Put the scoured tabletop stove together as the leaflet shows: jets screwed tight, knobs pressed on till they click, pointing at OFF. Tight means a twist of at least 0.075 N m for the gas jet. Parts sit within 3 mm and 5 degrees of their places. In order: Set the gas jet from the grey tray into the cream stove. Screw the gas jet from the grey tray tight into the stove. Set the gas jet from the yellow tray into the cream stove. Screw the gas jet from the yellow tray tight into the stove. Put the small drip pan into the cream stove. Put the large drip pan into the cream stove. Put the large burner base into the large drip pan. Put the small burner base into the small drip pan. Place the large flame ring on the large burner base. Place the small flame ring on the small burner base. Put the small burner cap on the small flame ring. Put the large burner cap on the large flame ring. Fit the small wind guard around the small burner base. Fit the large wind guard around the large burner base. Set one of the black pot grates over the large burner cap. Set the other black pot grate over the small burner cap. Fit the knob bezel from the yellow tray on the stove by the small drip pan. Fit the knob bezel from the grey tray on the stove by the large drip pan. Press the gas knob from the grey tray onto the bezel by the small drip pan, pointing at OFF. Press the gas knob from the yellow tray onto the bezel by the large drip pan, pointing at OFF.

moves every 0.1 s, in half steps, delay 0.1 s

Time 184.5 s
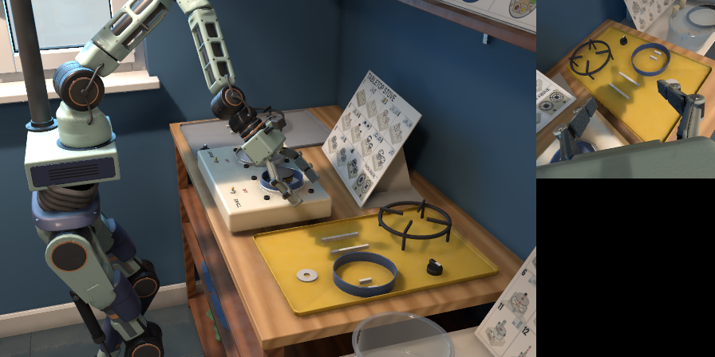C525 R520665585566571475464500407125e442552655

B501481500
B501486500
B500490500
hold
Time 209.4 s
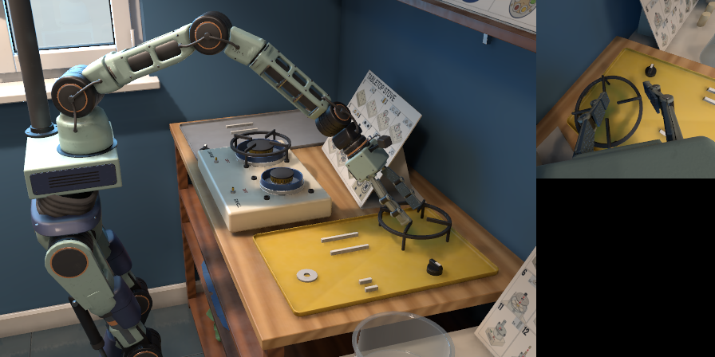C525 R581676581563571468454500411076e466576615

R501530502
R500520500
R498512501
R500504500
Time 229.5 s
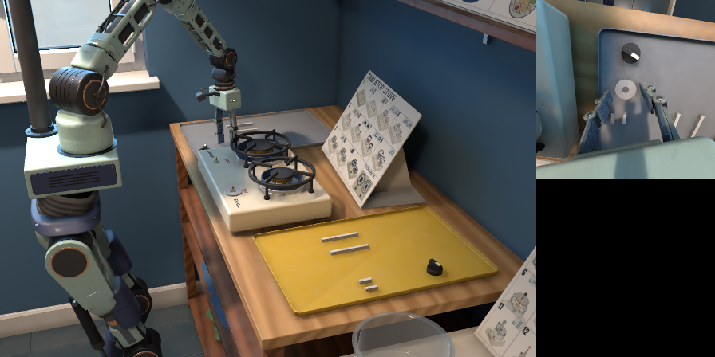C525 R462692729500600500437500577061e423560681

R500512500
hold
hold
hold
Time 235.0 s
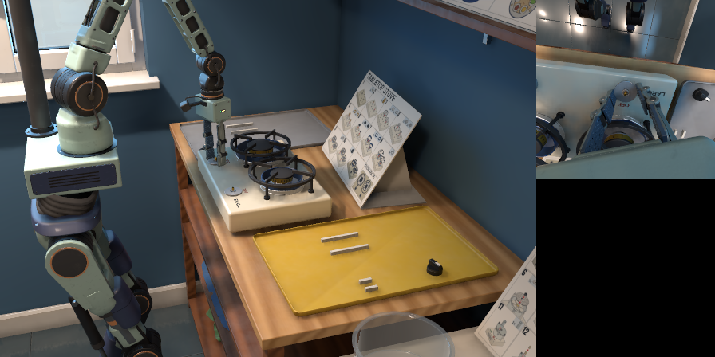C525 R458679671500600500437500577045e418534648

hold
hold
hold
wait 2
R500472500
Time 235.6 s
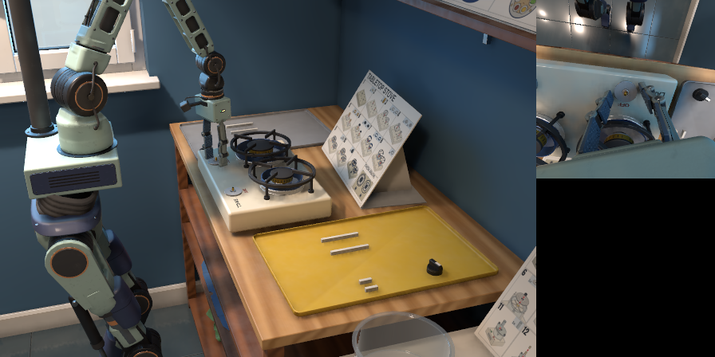C525 R458679671500600500437500577059e418534648

R498442504500498500500
R493426523500490500500
R486432550500480500465
R479462579497472500500
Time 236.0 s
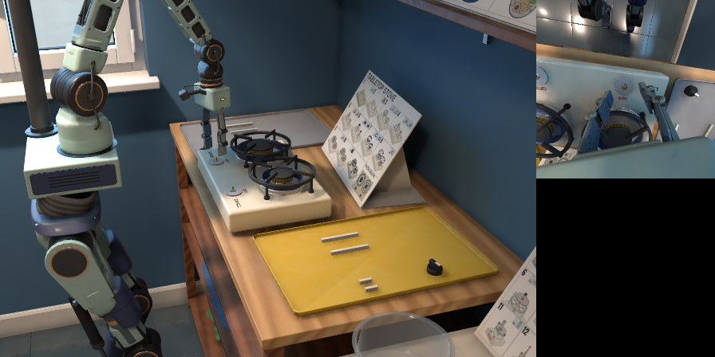C525 R458669673500600501434500575059e411530644

R474498595497464500500
R473522607500458500500
R473534604501454502500
R474540598501456502500
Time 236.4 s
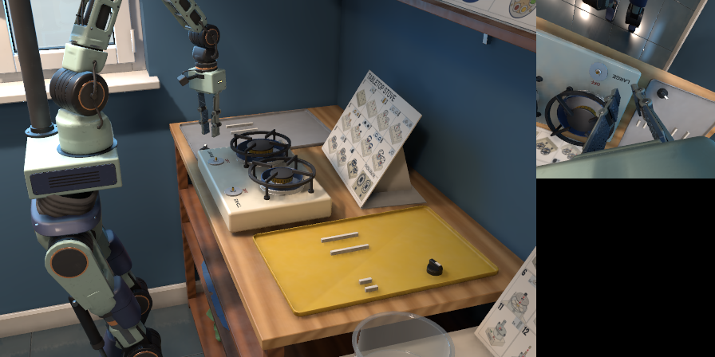C525 R453666692501600499417501556024e410531650

R473544597500458500500
R475544590502460499500
R477542583503464500500e510540557
R483538565503472500500
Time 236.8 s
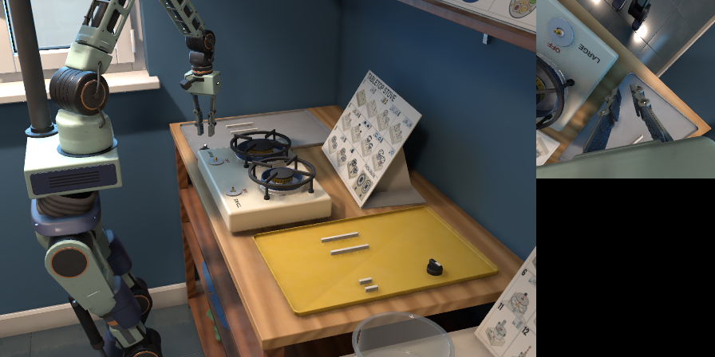C525 R447675713500600499404501527024e415540664

R488532543502484499500
R495522519502492499500
R499514506
hold
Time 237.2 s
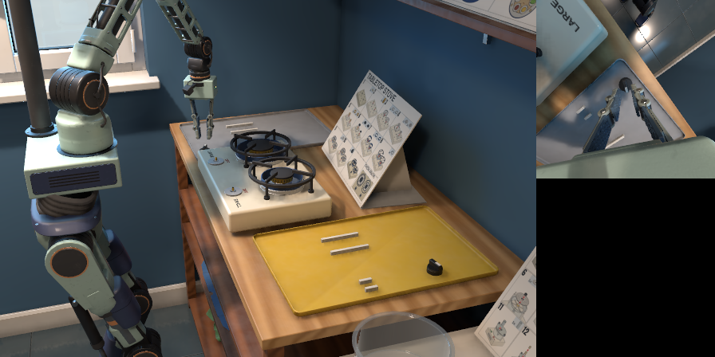C525 R444682723500600499401501512024e416547672

hold
R500500500
hold
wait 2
R499518498
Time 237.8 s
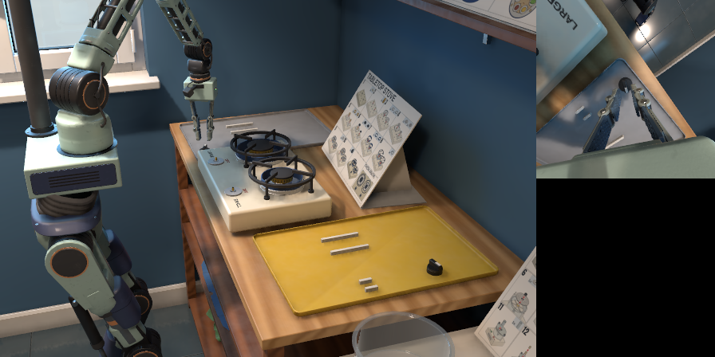C525 R444683723500600500401501512024e416547672

R500534497501502502500
R500538497
R502530499
R500520500
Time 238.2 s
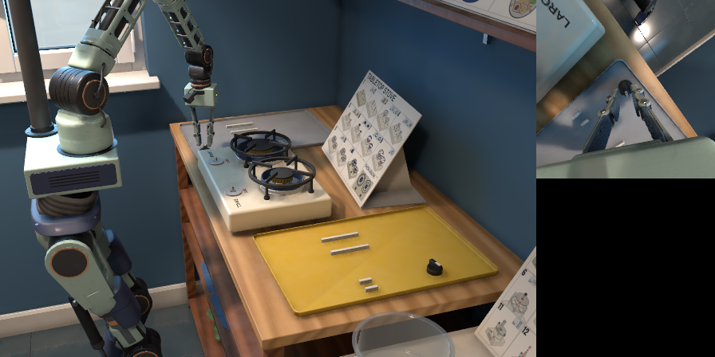C525 R444688723500600500401500513024e418550674

R500512500
hold
hold
hold
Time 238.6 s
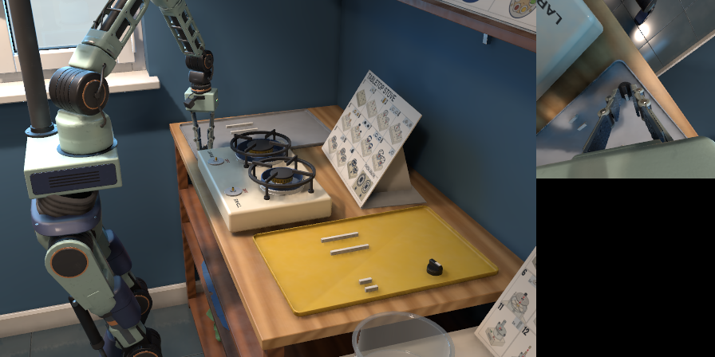C525 R444691723500600500401500513024e419552676

hold
hold
R500500500500500500476
hold
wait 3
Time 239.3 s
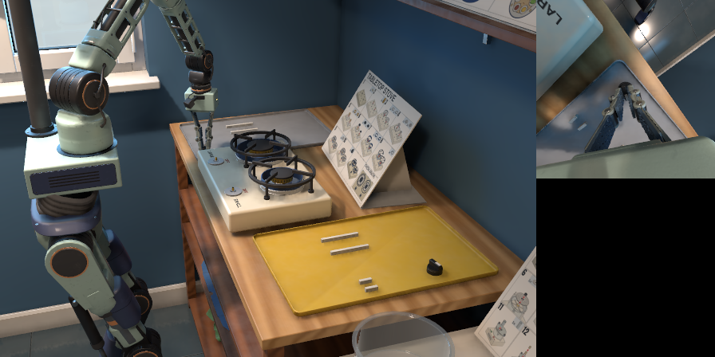C525 R444691723500600500401500513009e419552676

hold
hold
hold
R500480500
R500456500
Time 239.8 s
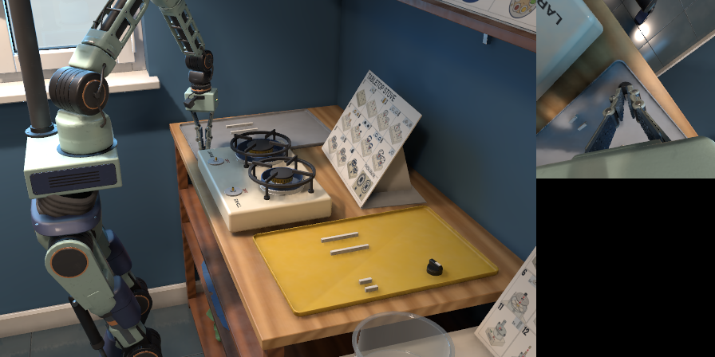C525 R444691723500600500401500513009e419552676

R500430500
R500418500
R500410500
R500414500
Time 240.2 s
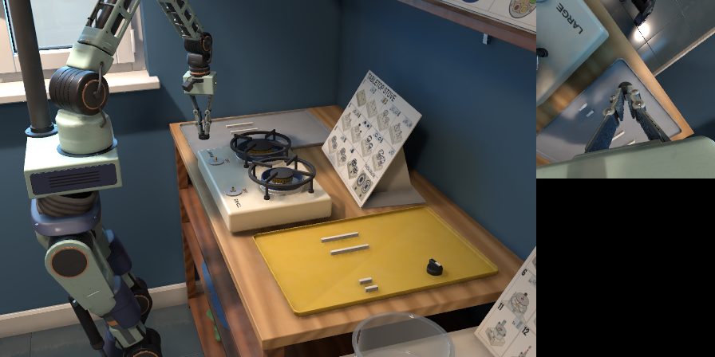C525 R444675723500600501401500513009e415544669

R500424500
R500438500
R500458503
R501474502
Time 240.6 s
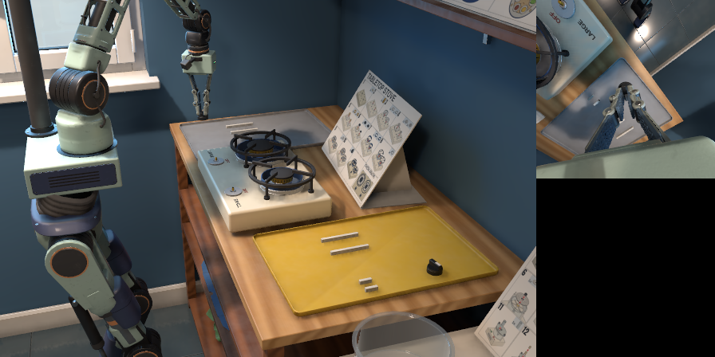C525 R444660723500600501401500513009e411537662

R500488500
hold
R500500500
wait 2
B500498500
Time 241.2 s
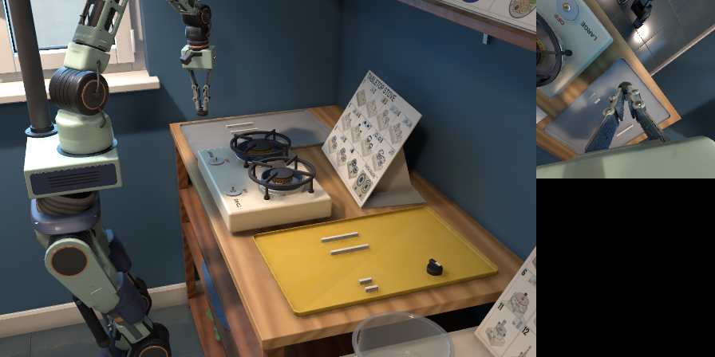C525 R444657723500600500401500513009e410536660

B500494500
B500489500
B500485500
B500481500
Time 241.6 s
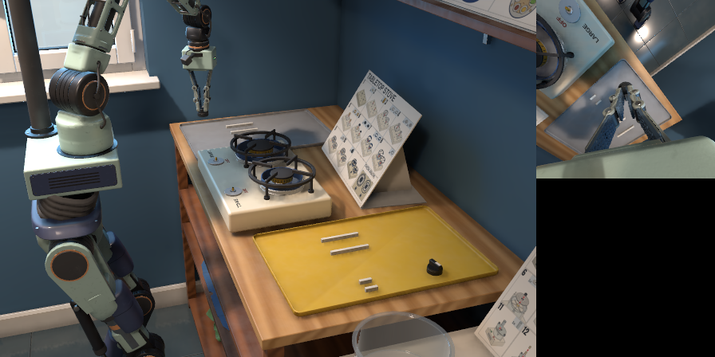C525 R445658721500600500401500513009e411536658

B500478500
B499474500
B499471500
B500468500
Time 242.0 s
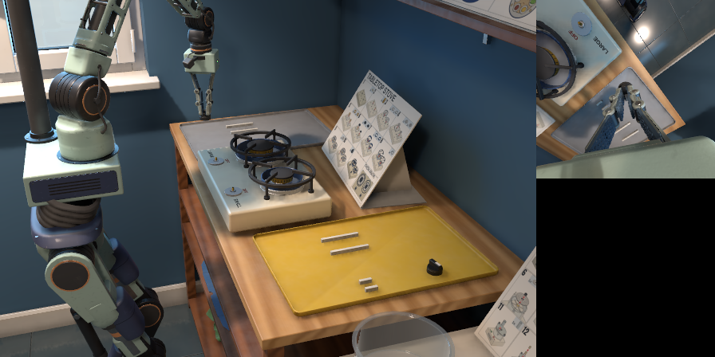C525 R448658712500600500401500513009e413536649

B500466500
B500465500
B499464500
B499462500
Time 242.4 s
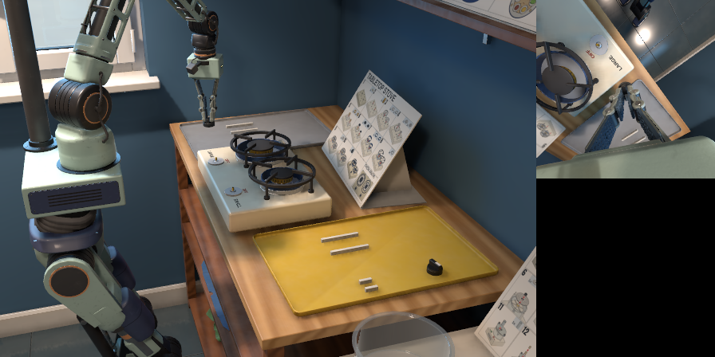C525 R452657697500600500401500513009e418536635

B500463500
B500463500
B500465500
B500466500
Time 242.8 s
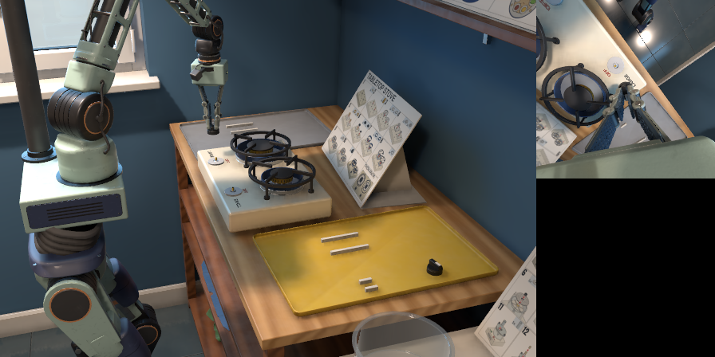C525 R457657681500600500401500513009e423536619

B499467500
B499470500
B500473500
B500477500
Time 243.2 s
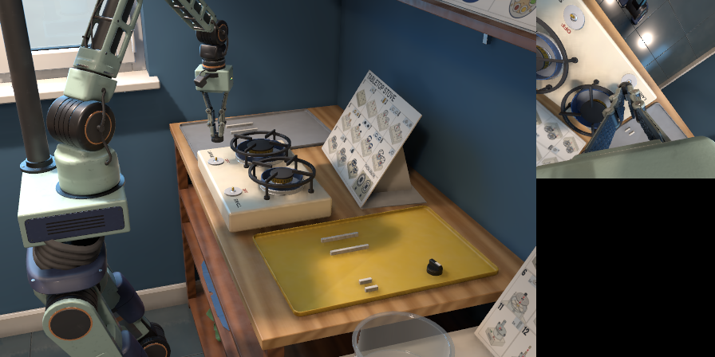C525 R461657667500600500401500513009e427536605

B500480500
B500484500
B500487500
B500492500
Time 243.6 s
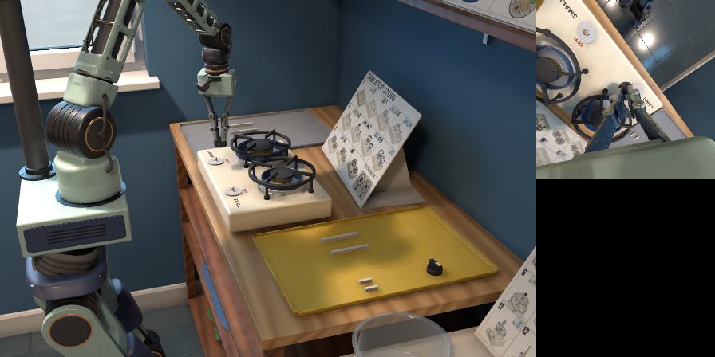C525 R464657659500600500401500513009e429536596

B500496500
hold
hold
R503504485500520500500
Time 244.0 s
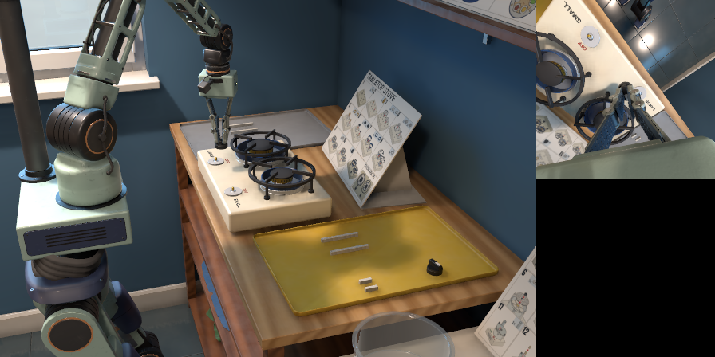C525 R464657657500600500401500513009e430536594

R506510467500544500500
R511514450500564500500
R515518442500578500500
R515520439500582500500
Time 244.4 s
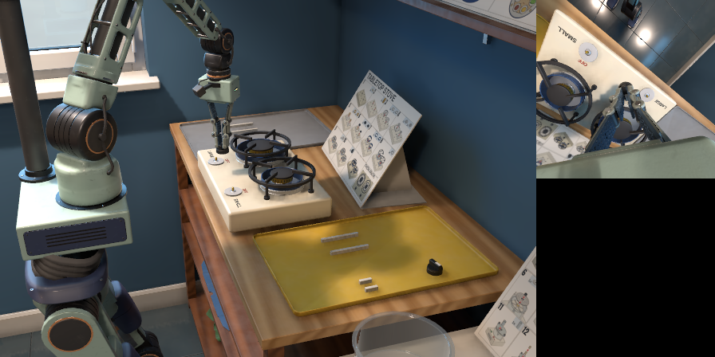C525 R466659650500600500409500542009e429535592

R512520439498582501500
R511516447498578501500
R510514458500568500500
R508518468499544498500
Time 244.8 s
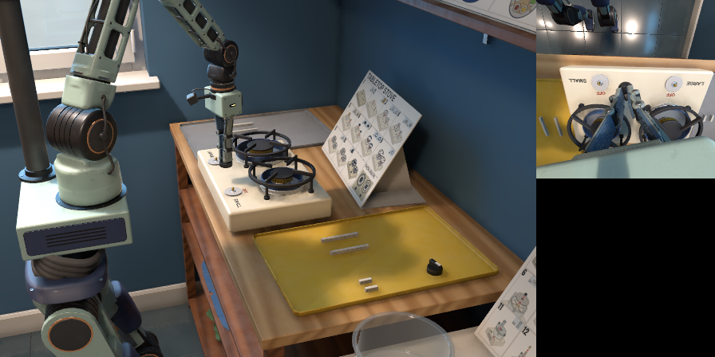C525 R469664637500600500450500587009e427533590

R506520475499522498500
R503516485500510500500
R501510494
R500506500
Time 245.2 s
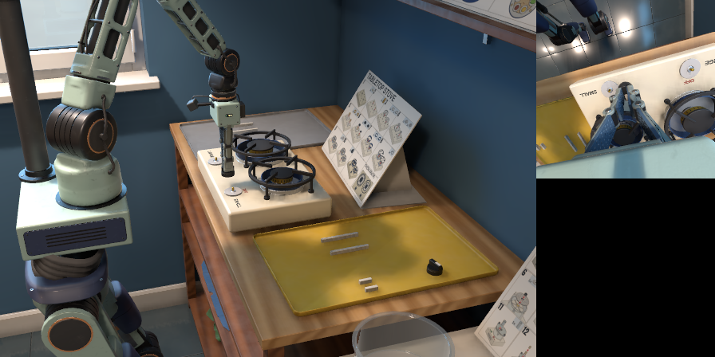C525 R470667632500600500471500596009e427533590

hold
hold
hold
hold
R506502479
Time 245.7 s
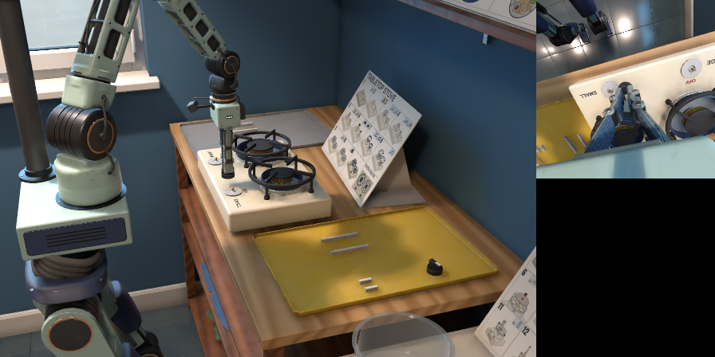C525 R470668632500600500471500596009e427533590

R514506460
R516506453
R514506463
R508506478
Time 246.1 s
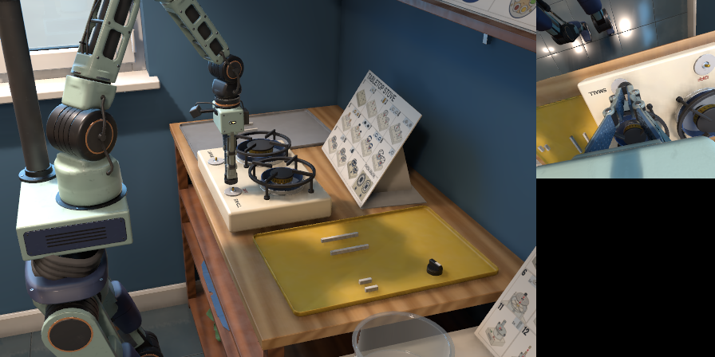C525 R473669624500600501471499596009e429533587

R504508489
R501510494
R499510498
R500510500
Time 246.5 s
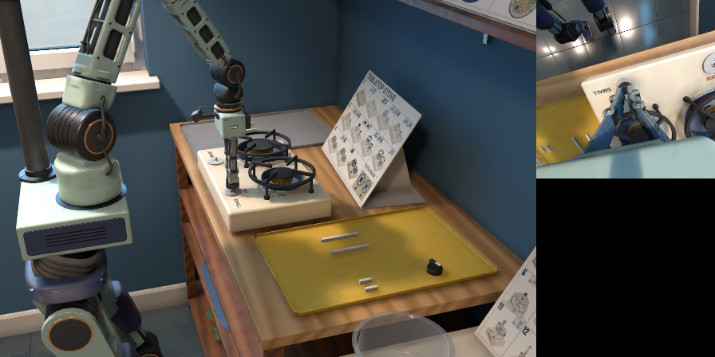C525 R473671622500600500471500596009e430533587

R500512500
hold
hold
hold
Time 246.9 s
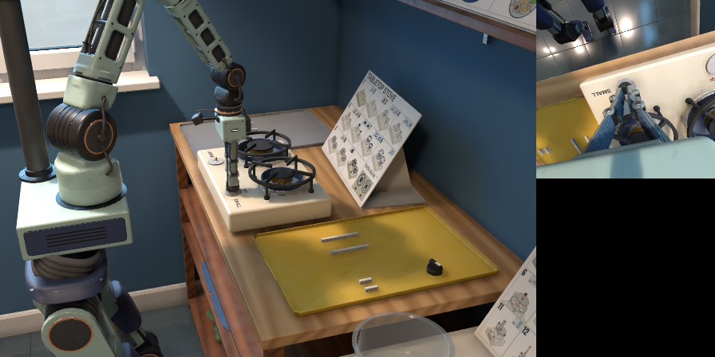C525 R473673622500600500471500596009e431534588

hold
hold
R500502500
R500506500
R500512500
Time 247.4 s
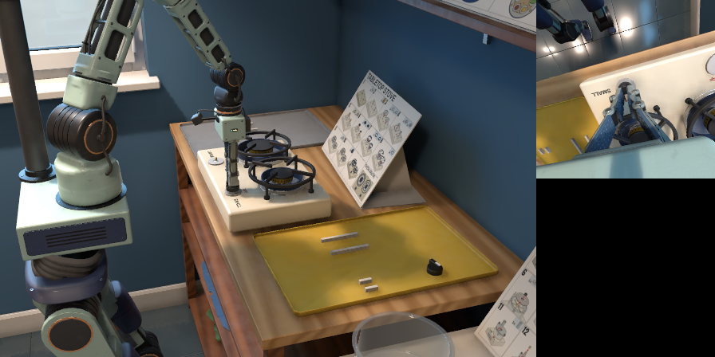C525 R473673622500600500471500596009e431534588

R500516500
R500520500
R500524500
R500524500
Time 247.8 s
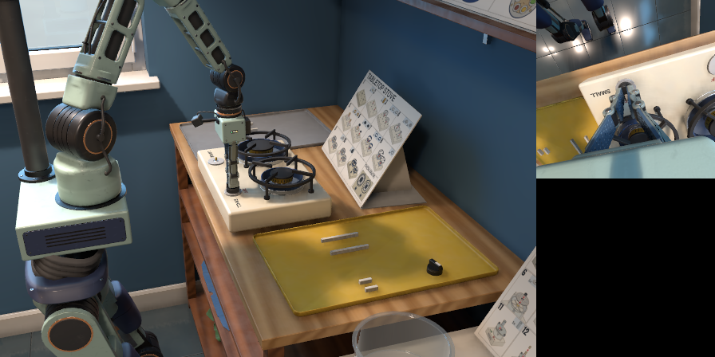C525 R473674622500600500471500596009e432534589

hold
hold
R500514500
R500506500
R500500500
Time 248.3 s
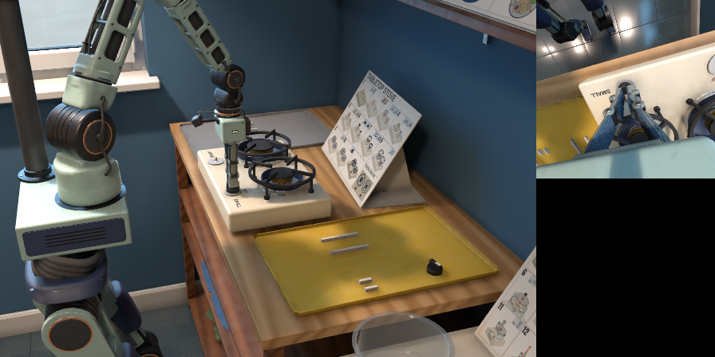C525 R473674622500600500471500596009e432534589

R500496500
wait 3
R500500500
hold
R500500500500500500513
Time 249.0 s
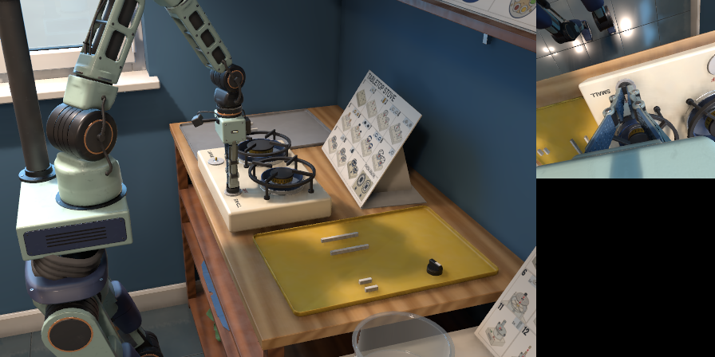C525 R473674622500600500471500596009e432534589

hold
hold
hold
hold
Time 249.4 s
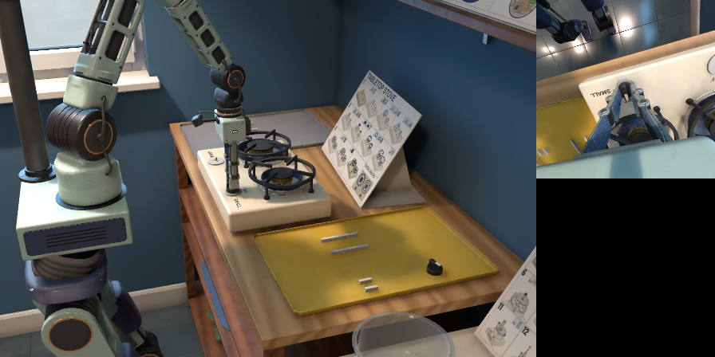C525 R473674622500600500471500596022e432534589

hold
R505472496
R514446492498496501500
R541438475496480508503
R570448459494466515500
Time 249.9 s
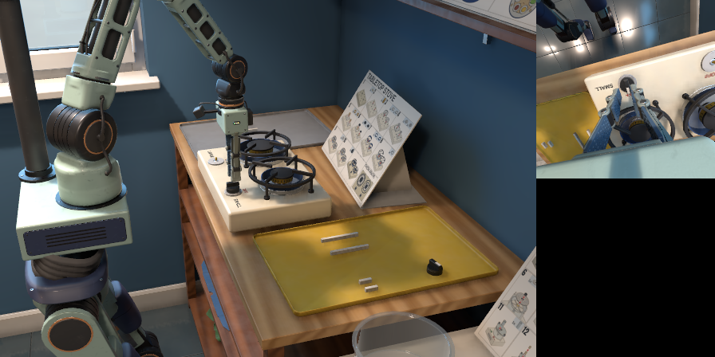C525 R475666620499600500468500595022e429532585

R589468448491460518500
R593486446490460516500
R597498445488460514500e571542515
R597506442488460514500e572548516
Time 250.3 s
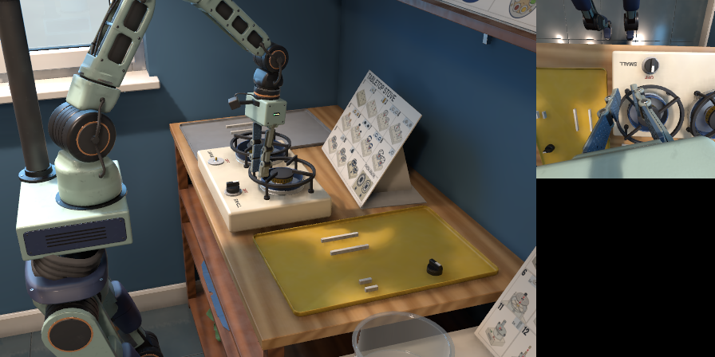C525 R495660609488599492442500581025e440535582

R596514443489464512500
R594520445489466509500
R593522446486462508500
R593520446482454509500
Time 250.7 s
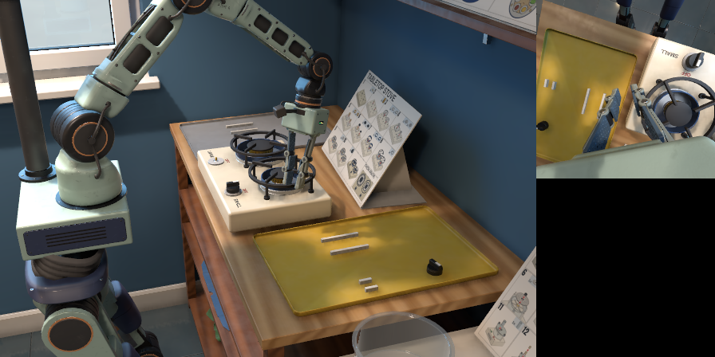C525 R516663597482596479421499562025e457547585

R594520445481454508500
R594522445481458505500
R594522445483458504500
R597522445481458502500
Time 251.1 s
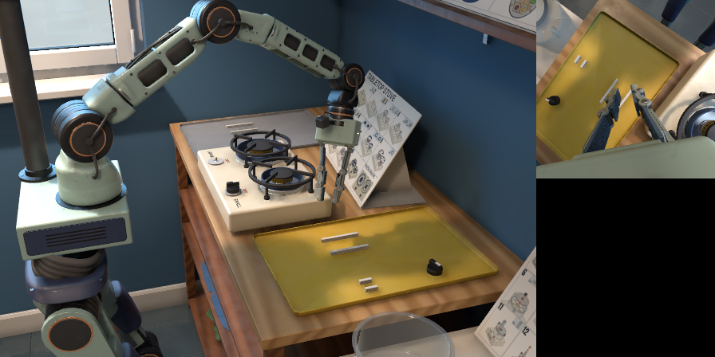C525 R536667585486591461406499533025e470563587

R597520445483458501500
R597520445482458499500
R595520446482458497500
R598520447482458497500
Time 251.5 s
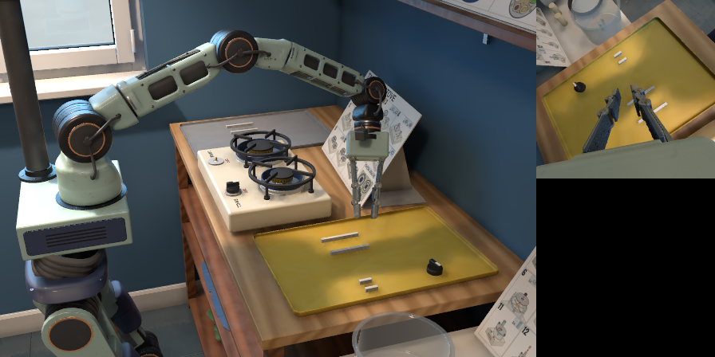C525 R557672572498585447400499502025e479579586

R599520448482458494500
R598520449482458494500
R596518451482458491500
R587520455485460491500
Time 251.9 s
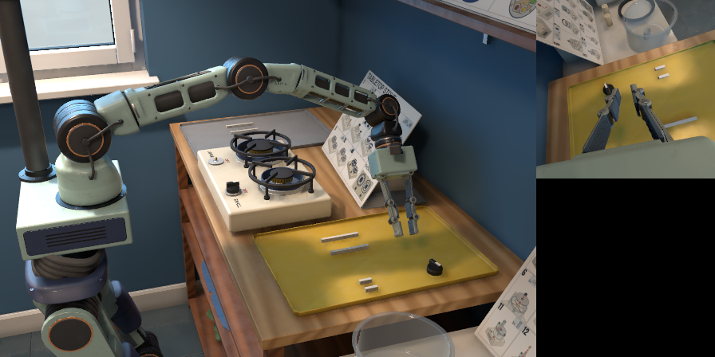C525 R578676560517577438404498472025e485593584

R569520465488468492500
R548520477492480493500
R527516491496490495500
R512512498
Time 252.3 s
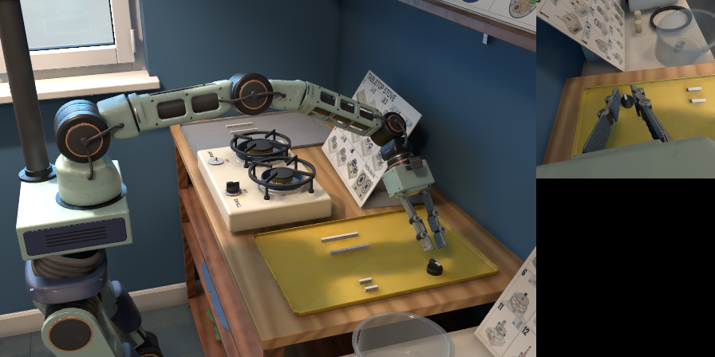C525 R591681553531571437411499454025e487601581

R504506502500498497500
hold
hold
hold
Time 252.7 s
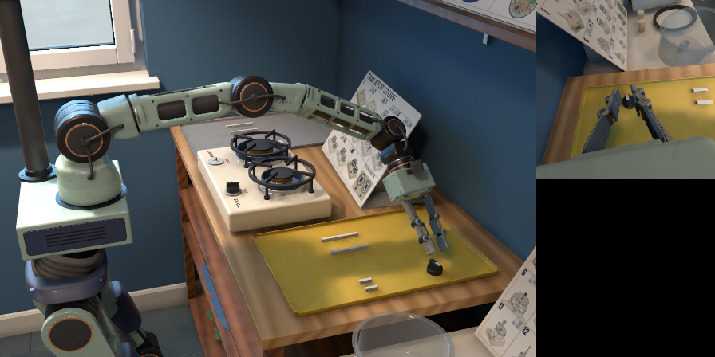C525 R592682553533570437412500453025e488603581

hold
R501518502
R501536502
R502540499
R502530499
